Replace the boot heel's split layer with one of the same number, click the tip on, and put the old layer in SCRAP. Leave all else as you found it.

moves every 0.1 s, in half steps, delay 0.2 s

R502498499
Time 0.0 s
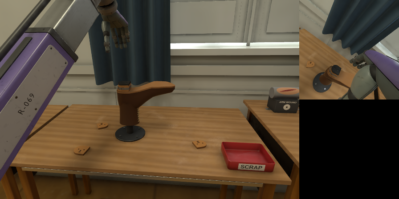C521 R461520445500600500520500598093t515490622i521603619m504605623r487605619l472601598e450486400

hold
Ri501500500r500493502l500498501
Ri502500500m501500500r500464501l501481507
Rm502500500r501441485l504457503
Ri502500500m502500500r503437465l509439482
Rr505459461l509450468
Rr503483470
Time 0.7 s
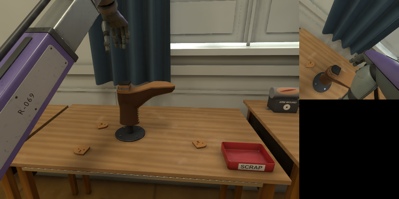C521 R461520445500600500520500598093t515490622i523603619m505605623r487573621l472583605e450486400

Rr501497490l503491483
Rr500499493l502498494
R501510507t500504500i500497501m500496500l501499497
R505528522500498500500t500507500i500494502m500493500l501500498
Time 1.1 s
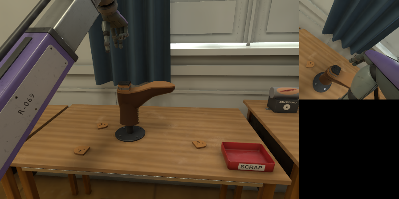C521 R461520445500600500520500598093t515490622i524603619m506605623r491532581l481533574e450486400

R509552544500496500500t500510500i500491503m500490500
R514574566500494500500t500511500i500492502m500489500
R516588577500492500500t500505500i500497501m500495500
R515594580502492499500t500504500i500496501m500496500
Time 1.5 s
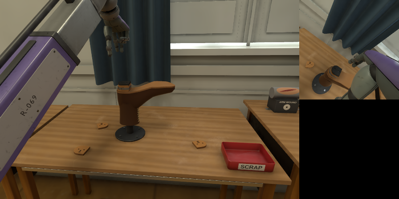C521 R462526449500600500519500598087t515497622i524598621m506599623r491532579l482532571e451491404

R514582568502494499500t500501500i500497501m500499500
R511562552503496500500t500509500i499492501m500495500r500499498l501500499
R508534529t499500500i500499500m500499500r500499499l501500500
R504514512502498499500t500507500i500496501m500495500
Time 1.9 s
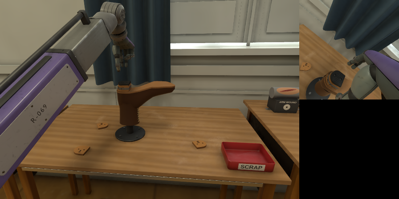C521 R465544465500600499514501599074t515503622i524592622m506592623r491532578l482532570e455505417

Rt500497500i500503500m500501500l500500501
R499498498500500500500
hold
R500502497t500501500i500498500m500497500
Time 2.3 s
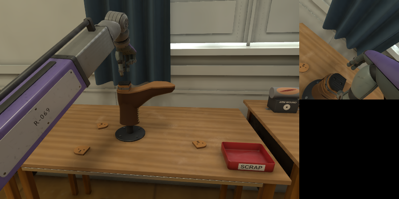C521 R466549469501600500512500599066t515508622i524588623m506589623r491531578l482532570e456509421

R500512497t500505500i500495501m500495500
R500526497i500494500
R499536498t500504500i500495500m500495500
R499540498m500495500
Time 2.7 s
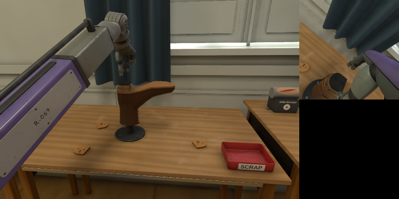C521 R466550469500600500513500599067t515506622i524588623m506588623r491531578l482532570e456510421

R499536498t500502500i500496500m500495500
R500530497t500502500i500495500m500495500
R502520499t500503500i500495500m500495500
R502510499t500504500i500495500m500495500
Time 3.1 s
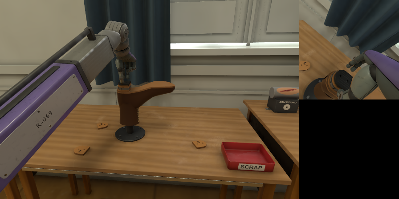C521 R465558469500600500513500599057t515511622i523583623m506582623r491531578l482532570e456517420

Rt500504500i500495500m501495500
Rt500504500i500495500m501498500
R500500497t500503500i501500500m501500500
Rt500503500i500501500
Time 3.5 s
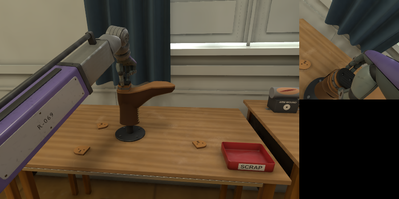C521 R465561469500600500513500599048t515514622i523577623m506577623r491531578l482532570e456520420

Rt500503500
Rt500504500m499500500
Rt500505500
Rt500501500m500498500
Rt501518495i499490499m500489497r500500498l501500499
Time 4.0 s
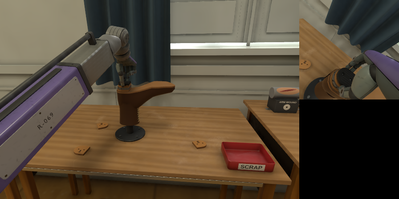C521 R465561469500600500513500599044t515519623i524578623m506578623r491531578l482532570e456520420

Rt503533487i498481497m500480494r500499496l502499496
Rt505543480i498476495m499476491
Rr500499496l502499496
Ri498476495m499475491r500499496l502499496
Rt505542480r500499496l501499496
Rr500499496l501499496
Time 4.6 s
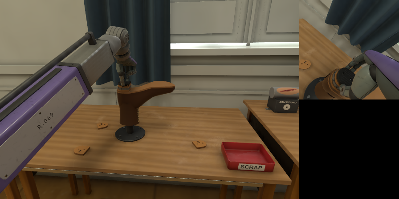C521 R465561469500600500513500599039t515522622i524576623m507576623r491530574l483531565e456520420

R499496498r500499496l501500497
Rr500499496l501500497
hold
Rr500499496l500500498
hold
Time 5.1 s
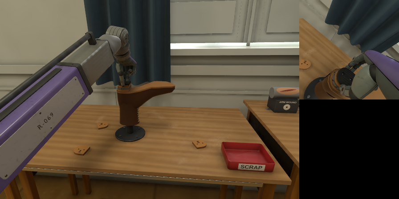C521 R465561469500600500513500599039t515522622i524576623m507576623r492528569l484530559e456520420

Rr500500496l500501499
R500494497
R500492497
R500488497
R500484497r500500497
R500482497
R500478497
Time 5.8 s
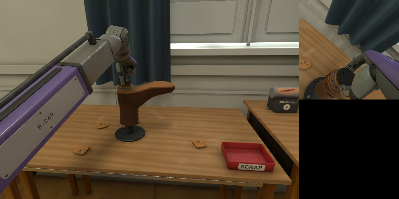C521 R465561469500600500513500599039t515521622i524576623m507576623r492528566l483531557e456520420

R500476497
R500478497
R500488500
R500490500
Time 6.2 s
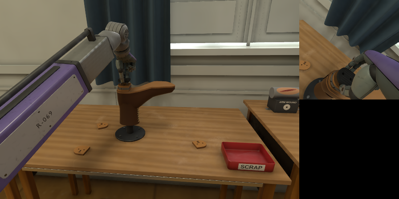C521 R465557469500600500513500599039t515521622i524576623m507576623r492528565l483531557e456517420

R502492499
hold
R500498497
hold
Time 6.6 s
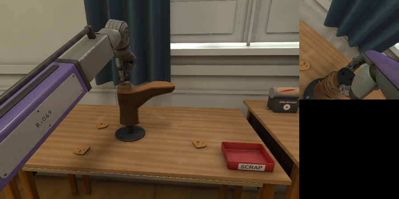C521 R465555469500600500513500599039t515521622i524576623m507576623r492528565l483531557e456515420

hold
R479496506t505540482i497478496m498478493r500501498l501500500
R457492517t504532487i498483497m498482494
R427488527t503527491i498486498m498485496
R406486537t503523492i499487498m499487496
R390492542t502520494i499489499m500488497l500500501
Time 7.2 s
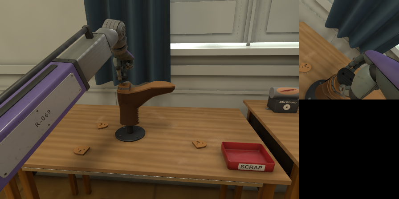C521 R461555471500600500513500599040t516521622i523576623m506576623r492529564l483531556e452515421

R387500544t501518495i500490499m500489498
R388516543t500517496m500490498
R394532541t500516496i499491499m500491498
R403554536501498502500t500516496
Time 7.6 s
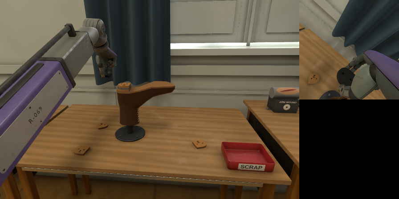C521 R440554479501600500513500599040t517521622i523576623m506576623r492529564l483531556e435514429

R411572533t500516496i499492499m500492498
R429590526t500515496i500493499
R445602521t500515497
R460612514
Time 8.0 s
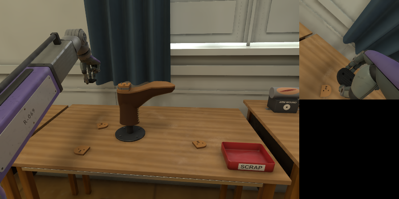C521 R419564487500600500512500599041t516520622i523576623m506576623r492529564l483531556e418523436

R469616509t500514497
R477616506m500493498
R479618506
R479616506
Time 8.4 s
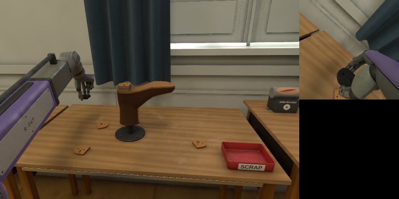C521 R410587491500600500512500599041t515520622i524576623m506576623r492529564l483531556e410542438

R482612507
R488592504
R494572502
R499550498
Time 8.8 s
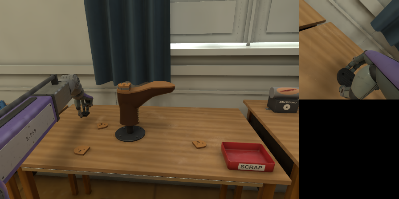C521 R405612493500600500512500599041t515520622i524576623m507576623r492529564l483531556e406562440

R500534497
R500516497
hold
hold
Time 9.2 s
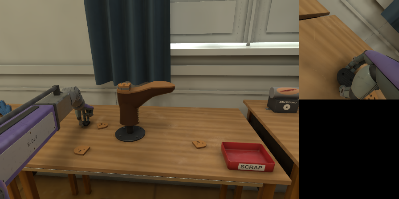C521 R404624493500600500512500599041t515520622i524576623m507576623r492529564l483531556e405573440

R502500499t502511498i499495500m500494499
R502502499t501504500i500498500m500498500r500500499
Rt500499500i500501500m500501500r500500499l501500500
R502498499r499500500l499500500
R502488499t500499500i500501500m500501500r499500500l499500500
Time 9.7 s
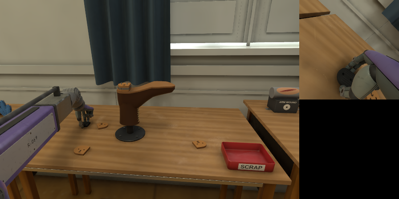C521 R404624493500600500512500599042t515520622i524576623m507576623r492529564l483531556e405573440

R502472499t500499500m500501500r499500500l500500501
R507444497t500497500i500503500m500503500r501500500l501500500
R517422492t500492500i500506500m500506500r500500503l501500504
R528400488t500490500i500510500m500509500r500501507l500501505
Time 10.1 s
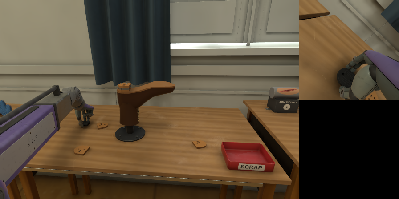C521 R404622493500600500512500599045t515518622i524578623m507578623r492529564l482531556e405571440

R539386484t500489500i500511500m500510500r499501506l500501510
R545378482l500501506
R543380481t500496500r500501503
R546382481r500501503l500500505
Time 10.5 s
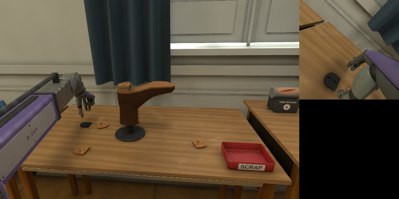C521 R409603491500600500512500599063t515508622i524587623m507586623r492529570l482531561e409555438

R548382480r500501503l500501506
R558386477r499501503l500500504
R567396472r499501503l500501502
R582408468l500501502
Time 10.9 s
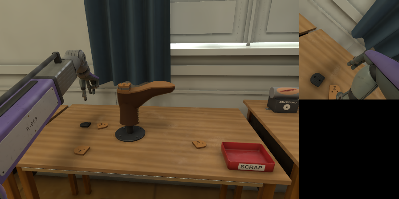C521 R419579488500600500512500599071t515505622i524591623m507590623r492531574l482531567e417535435

R594422463
R604440458
R612458454
R612478454
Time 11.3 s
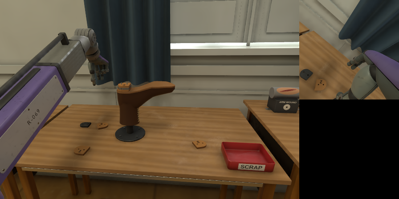C521 R434560482500600500512500599071t515504622i524591623m507590623r491532578l481532570e430519430

R609494457
R589502464
R566506473
R534504485
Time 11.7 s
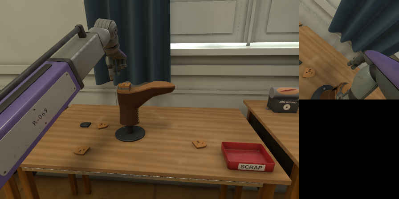C521 R457554473500600500512500599071t515504622i524591623m507590623r491532578l481532570e449514423

hold
R500498497
hold
hold
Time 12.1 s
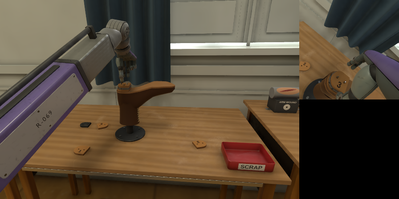C521 R466555469500600500512500599071t515504622i524591623m507590623r491532578l481532570e456515420

R502520499500502500500t500504500i500497501m500497500
R500538497t500505500i500495501m500495500
R500540497
R500526497t500503500m500495500
R502512499t500502500m500495500
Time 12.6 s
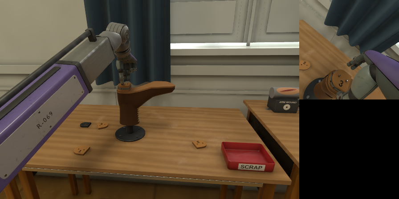C521 R466559469500600500513500599066t515507622i524588623m507588623r491532578l481532570e456519420

Rt500502500m500495500
Rt500502500i500504500m500494500
Rt500503500m500494500
Rt500503500m500494500
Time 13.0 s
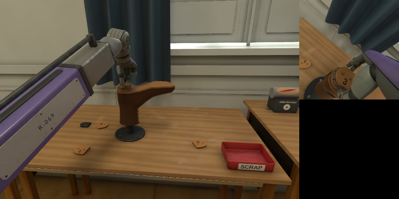C521 R466563469500600500513500599059t515510622i524586623m507582623r491532578l481532570e456522420

Rt500503500i500502500m500499500
Rt500503500
Rt500503500
hold
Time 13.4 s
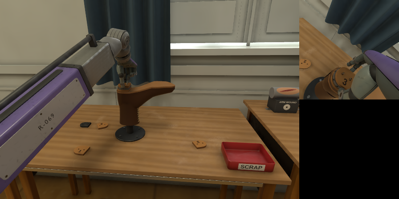C521 R466563469500600500513500599055t515514622i524590623m507578624r491532578l481532570e456522420

Rt500502500
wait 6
Rt500501499i499498500m499496499l501500500
Rt500506499i499496501m499493499r501499497l501500498
Rt501510498i499494501m499491498r501499496l502499496
Rm500492498
Rt500510498i500496500m500491498r500499496l502500496
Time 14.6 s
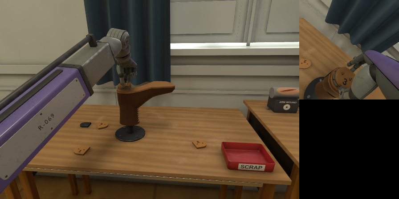C521 R466563469500600500513500599051t515517622i523588623m506578623r491532577l482532570e456522420

Rt500509498r500499496l502500496
R499494498r500499496
R499486498t500509498i500499500m500490498r500499496l501499496
R500474497t500510498i500498500r500499496l500499496
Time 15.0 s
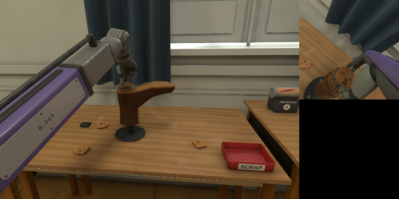C521 R466563469500600500513500599047t516519622i523583623m506578623r492531573l483531564e456522420

R502464499
R492456506m500489497r500499496l500500497
R476452522t499510498r500499496
R454464545
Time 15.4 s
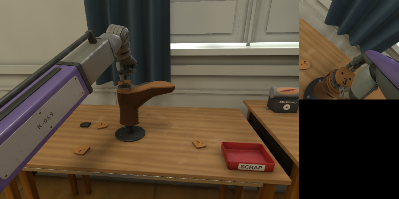C521 R466559469500600500513500599046t516519621i523581623m506578623r492529569l483530560e456518420

R433486569m500489498r500500496l501501499
R421516581
R420544579
R427566571
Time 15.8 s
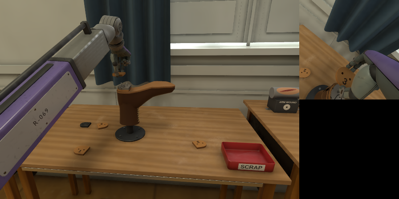C521 R457552478500600500513500599046t515519621i523581623m506578623r492528565l483531557e449512428

R436582564
R443594556
R449602551
R454606545
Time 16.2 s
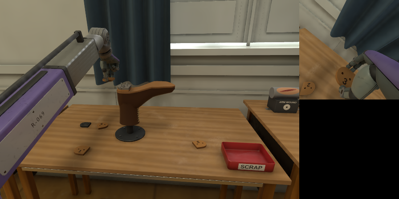C521 R442564493500600499513501599046t515519621i523581623m506578624r492529564l483531556e437522442

R457608542
R458610541
R460608540
R460608540
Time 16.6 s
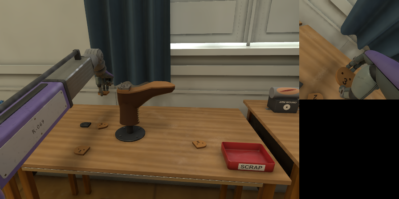C521 R432586504500600500513500599046t515519621i523581623m506578624r492529564l483531556e428541451

R460608540
R465600533
R476582522
R490562510
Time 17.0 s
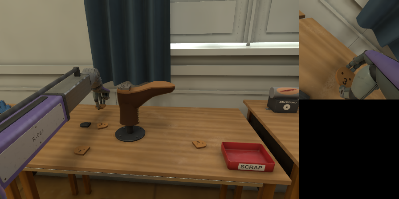C521 R423609513500600500513500599046t515519621i523581623m506578624r492529564l483531556e421560460

R497542502500498500500
R499524498
R500510497
Rt498510498
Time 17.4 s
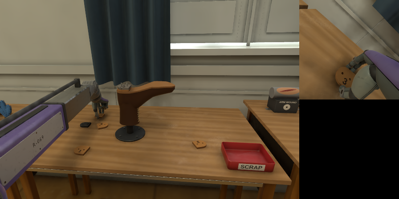C521 R420623516500600500512500599046t515519621i523581623m506578624r492529564l483531556e418572463

hold
hold
Rt500505499m500494499r500500499
Rt501500500m500499500r500500501
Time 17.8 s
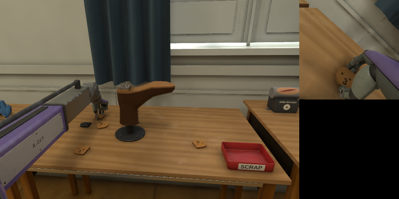C521 R420624516500600500512500599046t515518621i523581623m506578623r492529564l483531556e418573463

Rt501500500i500501500m500501500r499500500
R500500497t501500500r500500499
R502490499t500499500i500502500m500502500r500500499
R503474498i500502500m500502500
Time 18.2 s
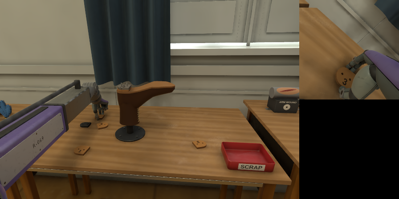C521 R420625516500600500512500599047t515517621i523581623m506578623r492529565l484531557e418573463

R507446492t500495500i500506500m500506500r500500501l500500501
R512420486t500490500i500510499m500510500r499500503l499500502
R521398478t500487500i500512498m500512499r499501509l499500509
R530384471l500499509
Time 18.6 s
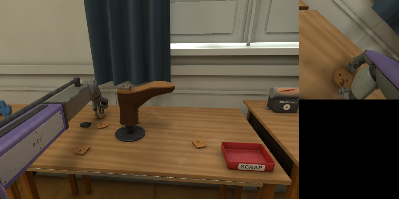C521 R420620515500600500512500599052t515516622i523584623m506581623r493529565l483531557e418569462

R534378465500502500500i501504499l500501507
R534378465i501500500m500501500r500501503l500500502
R534380465i500498500r500501503l500501502
R537382463l500501502
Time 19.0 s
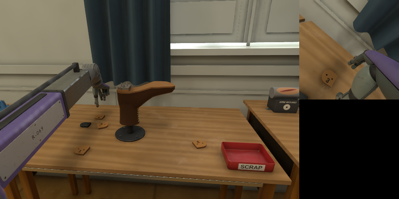C521 R425598510500600500512500599076t515503622i523595622m506592622r492530574l483531565e423550457

R543388455i500498500r500501503l500501505
R550394447
R561406436
R569422429
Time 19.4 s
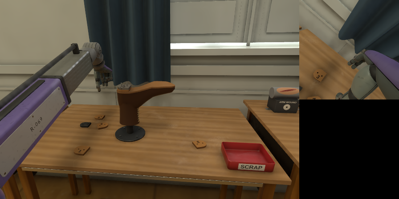C521 R433574503500600500513500599075t515503622i523593622m506593623r492531577l482532568e429530451

R579440419
R583458415
R585478411
R583492415
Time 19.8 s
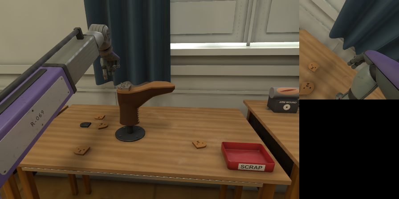C521 R446557489500600500513500599075t515503622i524592622m506593623r492531579l482532570e440516438

R567502431
R550506450
R526504474
R510500490
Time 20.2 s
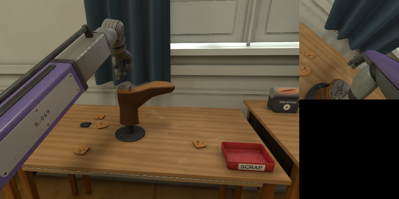C521 R462555472500600500512500599075t515503622i524592622m506593623r492531579l482532570e454515423

hold
hold
hold
R499516498500502500500t500503500i500489501m500496500
R500534497500504500500t500504500i500488501m500495500
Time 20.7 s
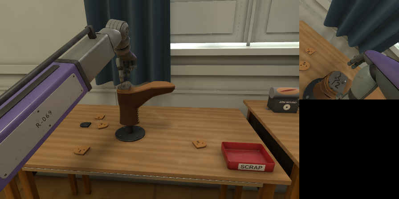C521 R466555469500600500513500599075t515503622i524592622m506593623r492531579l482532570e456515420

R500542497i500489501m500495500
R502538499t500504500i500492500m500495500
R502528499i500494500m500495500
R502516499t500503500i500495500m500495500
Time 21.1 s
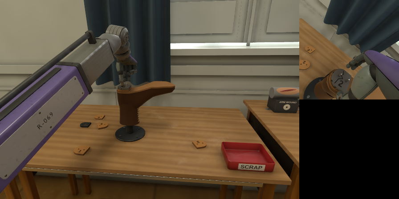C521 R466561469500600500514500599064t515506622i524581623m506588623r492531579l482532570e456520420

R500506497t500503500i500499500m500495500
Rt500503500m500495500
Rt500503500m500495500
Rt500504500i499499500m500495500
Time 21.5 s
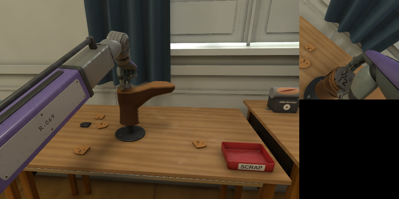C521 R466565469500600500514500599056t515510622i524579623m506582623r492531579l482532570e456524420

Rm500501500
Rt499504500m500501500
Rt500501500i500498500m500498500
Rt500505499i500495500m500494499r500499497l500500499
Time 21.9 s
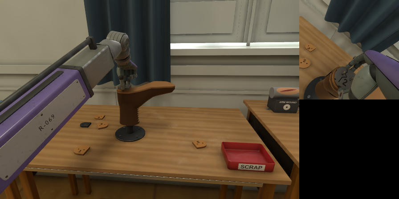C521 R466565469500600500514500599052t515514622i524581623m506581623r492531579l482532570e456524420

Rt501510499i500492500m500491499r500499496l501499496
Rt501512498
Ri499492499m500491498r500499496l502499496
Rt501512498r500499496l501500496
Rr500499496l501500496
R500492497i499492500r500499496l501499496
